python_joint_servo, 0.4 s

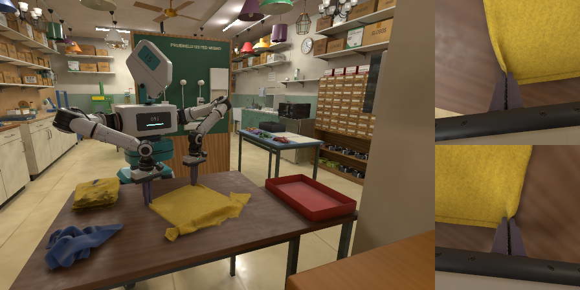R joints 104 37 -122 109 -82 67 57, 409 -174 815, -6 0 -100, 16 -99 -1, 3. L joints 111 25 -128 114 102 -56 87, 366 107 815, -6 -2 -100, 16 -99 1, 3. Torso joints 319. Base. Camera 1298 -511 1306, -74 63 -24, 64 76 0
right.servo_j([1.824, 0.653, -2.123, 1.897, -1.437, 1.163, 0.990])
right.gripper.move(0.003)
left.servo_j([1.938, 0.433, -2.235, 1.995, 1.781, -0.981, 1.523])
left.gripper.move(0.003)
torso.move(0.319)
base.move(0.000, 0.000, 0.000)

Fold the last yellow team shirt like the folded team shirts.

right.servo_j([1.834, 0.666, -2.116, 1.911, -1.424, 1.176, 0.988])
right.gripper.move(0.000)
left.servo_j([1.952, 0.435, -2.225, 2.007, 1.794, -0.997, 1.528])
left.gripper.move(0.000)
